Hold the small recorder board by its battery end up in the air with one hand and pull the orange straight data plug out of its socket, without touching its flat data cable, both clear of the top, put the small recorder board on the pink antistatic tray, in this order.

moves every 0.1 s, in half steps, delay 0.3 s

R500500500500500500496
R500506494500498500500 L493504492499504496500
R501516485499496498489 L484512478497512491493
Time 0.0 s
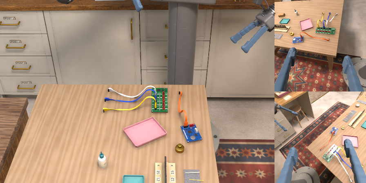C539 R511675601554565447432497427124e415685657 L596716587427563475491528596124e700657663

R502530471499492498500 L470522458494520483500
R505542460499488496482 L459532440491528476489
R505552449499486496500 L450536429488532473500
R505560443498484494492 L447538424486534469496
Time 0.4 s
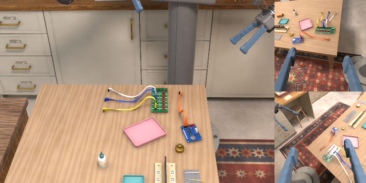C539 R512677600555565448433497426117e415686657 L595718585428565477495529596119e700659661

R505564438498484494500 L447538424486534469500
R505566438498484494491 L447538424486534467496
R507566438498484494500 L447538424486536467500
R505566438498484494492 L446538422486536467496
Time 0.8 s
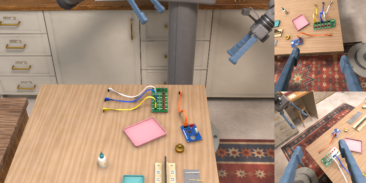C539 R513685592561564453440499420097e416693658 L587724574435575486518534592109e693675641

R505566438498484494500 L446538422486536467500
R505566438496484495492 L446538422486536469495
R504564437496484495500 L447540424486536469500
R505566438497484497492 L448540423486534467496
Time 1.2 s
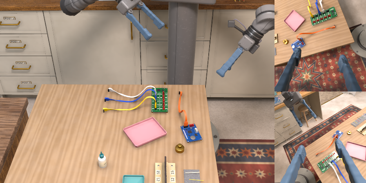C539 R514697581567561459448500415080e420701658 L578730560448585492544535583101e678686620

R504564437499484496500 L448538421486534467500
R505566438498484494492e538526471 L448538421486536467496
R505564438498484494500e541524468 L448538421485536469500
R505566438498484494492 L448538421485536469496
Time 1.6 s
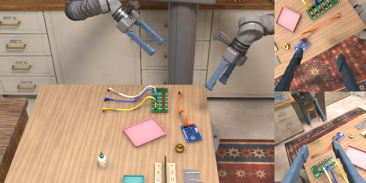C539 R515708570573559465457500410064e424706656 L569737547463593496566530569092e659689605

R505564438497484497500 L447536419485536469500
R505564438496484495494 L447538419484536468496
R505560443497484497500 L448536421484534468500
R505556449499486496497 L450536422485534469500
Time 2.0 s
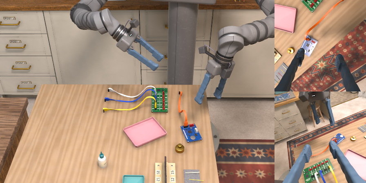C539 R516719560578556473467501406048e431710650 L560743534479598495584520551084e638689594

R504544458499490496500 L457530430486530473500
R503534467499492498500 L465526445488524479500
R501522478 L478516463490516484500
L488510479493508492497
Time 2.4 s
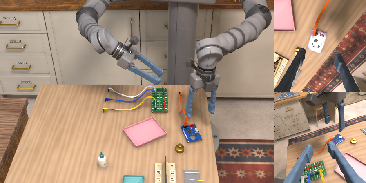C539 R517729550582554480476500403039e439710643 L551749520496600491595507531080e613687589

hold
L501502496
hold
hold
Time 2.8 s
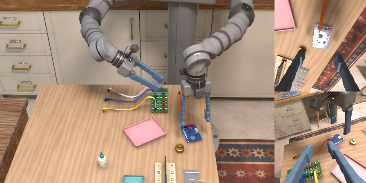C539 R517733547583553482479500402039e443709639 L547752515503599487598500522080e596685589

hold
hold
L500520500500500500493
L500540500
L499568503
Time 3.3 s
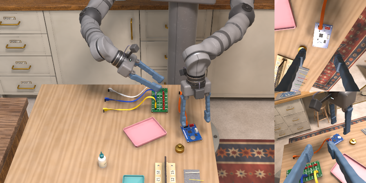C539 R517733547583553482478500402039e443709639 L548752514503599486597500522077e597685589

L499582503500502500500
L498584501
L500574500
L500556500
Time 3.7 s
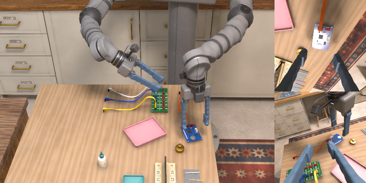C539 R517733547583553482478500402039e443709639 L548758514503599487597500522070e595687590

L500540500
L499522498
L499510498
hold
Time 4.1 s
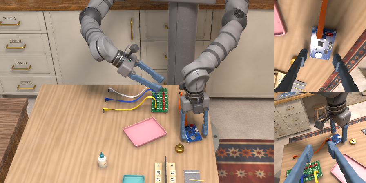C539 R517733547583553482478500402039e443709639 L548770515503599487598500522070e590692592

L502502499500500500478
hold
hold
hold
L500502500
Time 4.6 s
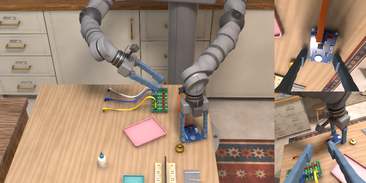C539 R517733547583553482478500402039e443709639 L547773515503599486598500522070e589693593

hold
hold
hold
L498490507
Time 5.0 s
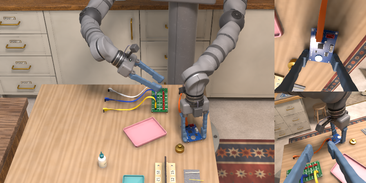C539 R517733547583553482478500402039e443709639 L548773515503599487598500522058e589693593

L498480518
L497482533
L496492546e564514494
L495510540e544514497
L496518525503498501510
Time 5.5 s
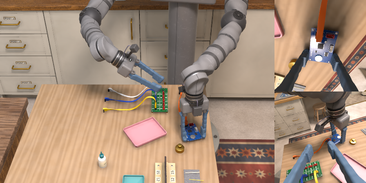C539 R517733547583553482478500402039e443709639 L547772515503599486598500522058e592693593

L500518511
hold
L500502500500500500500
L500502500502500499500
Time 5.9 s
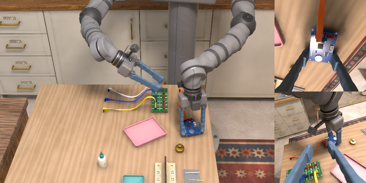C539 R517733547583553482478500402039e443709639 L547772522503599486598500522058e600696592

L500502500509500501500
L501502497517500505500
L501504497521500505500
L500506500518500504500
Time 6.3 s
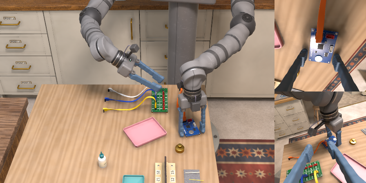C539 R517733547583553482478500402039e443709639 L547773522503599487598500522068e600696592

L499506503513500502500
hold
hold
L498504501500502500490
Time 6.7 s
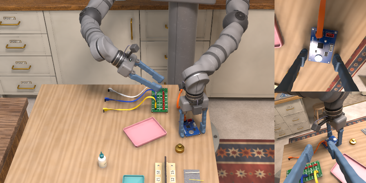C539 R517733547583553482478500402039e443709639 L547773522501600497597500522068e591693593

L498504501500502500490
L498504501500502500490
L500504500500500500490
L501504502500500500490
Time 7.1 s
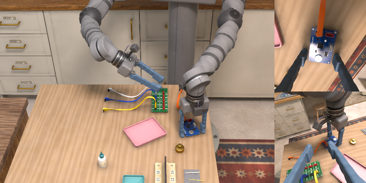C539 R517733547583553482478500402039e443709639 L547774522500600500597500522068e587692593

L501504502500500500490
L501504502500500500490
hold
hold
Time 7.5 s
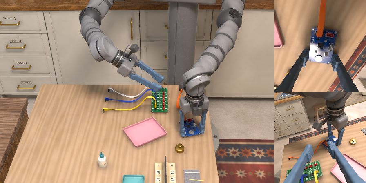C539 R517733547583553482478500402039e443709639 L547774522500600500598500522060e586692593

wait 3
R508506497500500500482 L500480500
R518512496 L498456501500502500500
R530520493 L491430503500512500500
R537524491 L482422509500524500500
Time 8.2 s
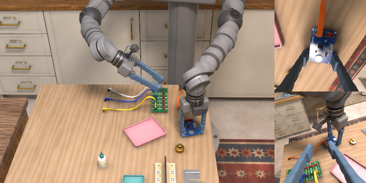C539 R517733547583553482478500402039e443709639 L547774522500600500598500522058e587692593

R541526489 L473428512500536500500
R545528488 L468440516500542500500
R543528490 L465448515502544499500
R538526493 L465454515502544499500
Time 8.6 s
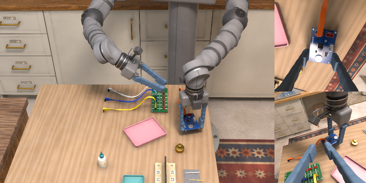C539 R521735546583553482479500402021e446711638 L545765523500600500599500516058e592690592

R531520493 L471462513502536499500
R524516496 L478472510500528500500
L488482507
hold
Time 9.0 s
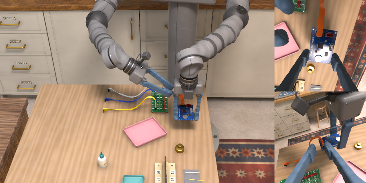C539 R528740544583553482479500402021e451712636 L540755525500600500600500491058e591687591

hold
hold
hold
hold
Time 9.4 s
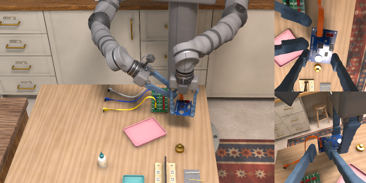C539 R531742544583553482478500402021e453713635 L537751526500600500598500479058e590685591

R511508496497498499500
R523516492
R531522491
R531522491500498500500
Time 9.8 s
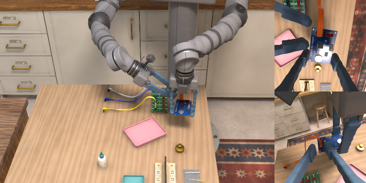C539 R531742544583553482478500402021e453713635 L537751526500600500598500479058e590685591

R525518493 L500500500500502500500
R521514494
R516510496
hold
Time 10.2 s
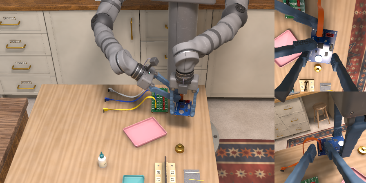C539 R535745542583553482480499402021e456714634 L537751526500600500598500479058e590685591

hold
R500500500500500500478
hold
hold
